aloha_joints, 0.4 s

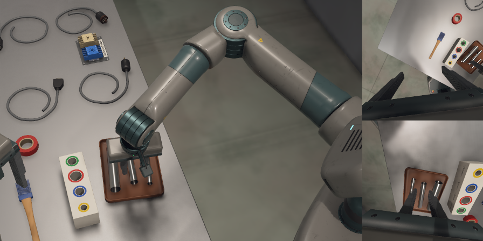R joints 100 17 -105 104 -95 86 -49, 597 -56 64, 19 -18 -96, 69 72 0, 38. L joints 117 38 -104 79 110 -97 39, 673 294 278, 0 0 -100, 0 -100 0, 128. Torso joints 665. Camera 81 579 1222, 33 -56 -76, -83 -55 4
[2.047, 0.668, -1.818, 1.376, 1.921, -1.696, 0.685, 1.00, 1.749, 0.294, -1.839, 1.823, -1.666, 1.492, -0.851, 0.30, 0.665]

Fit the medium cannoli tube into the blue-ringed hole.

[2.047, 0.668, -1.818, 1.376, 1.921, -1.696, 0.685, 1.00, 1.695, 0.286, -1.876, 1.807, -1.719, 1.449, -0.849, 0.30, 0.665]
